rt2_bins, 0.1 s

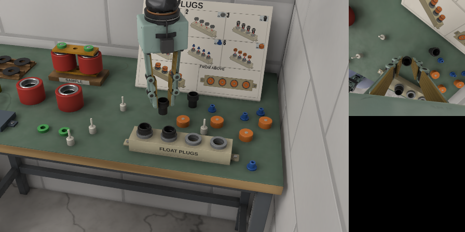R 823 -384 78, 1 -1 -100, 43 -91 1, 35. Base. Camera -65 -571 661, 80 14 -58, 18 -98 2

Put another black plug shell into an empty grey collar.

0 117 119 134 128 128 128 215 128 128 128
